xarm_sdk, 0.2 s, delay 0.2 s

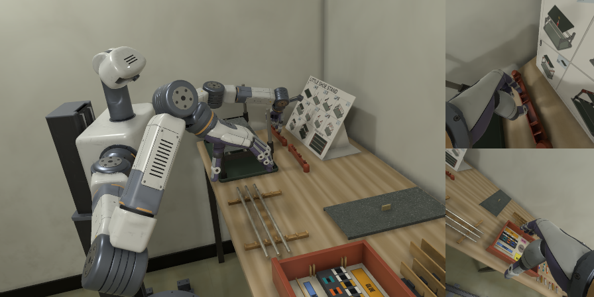R 411 -325 1184, 5 3 -100, 95 29 6, 96, tips 15 -12 123, 21 106 124, 4 106 125, -13 107 122, -28 104 102. L 566 686 853, 0 0 -100, 27 -96 0, 18, tips 15 -24 124, 15 -70 125, 6 -43 74, -10 -40 66, -22 -39 60. Base. Camera 453 -1036 1572, -9 90 -42, 99 5 -11
right.set_servo_cartesian([411.0, -324.9, 1183.7, 176.5, -0.9, 107.1])
right.set_gripper_position(850)
right.move_thumb(15.0, -12.1, 123.1)
right.move_index(21.1, 105.6, 124.2)
right.move_middle(4.0, 106.3, 125.3)
right.move_ring(-12.5, 106.7, 121.6)
right.move_little(-28.1, 104.4, 102.2)
left.set_servo_cartesian([566.3, 685.7, 852.7, -180.0, 0.1, 15.5])
left.set_gripper_position(160)
left.move_thumb(14.7, -23.8, 124.2)
left.move_index(15.5, -70.4, 125.3)
left.move_middle(6.2, -43.5, 74.3)
left.move_ring(-9.8, -40.3, 66.2)
left.move_little(-21.5, -38.9, 60.1)
base.move(0.0, 0.0, 0.0)

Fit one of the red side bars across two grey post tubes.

right.set_servo_cartesian([410.8, -324.7, 1183.8, 176.5, -0.9, 107.1])
left.set_servo_cartesian([565.5, 686.2, 834.2, -180.0, -0.1, 15.5])
left.set_gripper_position(161)
left.move_thumb(14.6, -23.7, 124.2)
left.move_index(15.3, -70.6, 125.3)
left.move_middle(6.2, -43.5, 74.2)
left.move_ring(-10.7, -40.3, 66.2)
left.move_little(-21.2, -38.2, 59.6)
base.move(0.0, -0.2, 0.0)
